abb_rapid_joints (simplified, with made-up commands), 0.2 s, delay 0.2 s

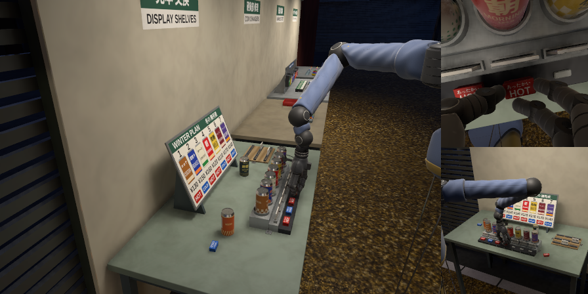R joints 88 100 -125 125 -59 -25 -106, 318 -631 60, 0 -8 -100, -81 -58 4, 23, tips 0 -24 176, 15 36 179, -15 8 172. Torso joints 905. Base. Camera 1082 433 797, -32 -87 -38, -94 35 -1
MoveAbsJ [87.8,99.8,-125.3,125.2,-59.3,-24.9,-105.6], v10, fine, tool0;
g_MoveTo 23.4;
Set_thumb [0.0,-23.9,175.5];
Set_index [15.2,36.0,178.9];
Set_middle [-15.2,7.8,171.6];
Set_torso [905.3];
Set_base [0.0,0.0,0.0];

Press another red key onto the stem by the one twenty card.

MoveAbsJ [86.3,98.9,-124.6,124.5,-58.3,-24.7,-104.2], v30, fine, tool0;
g_MoveTo 8.2;
Set_thumb [0.0,-3.7,167.7];
Set_index [15.2,1.9,167.9];
Set_middle [-15.2,8.5,171.6];
Set_torso [906.7];
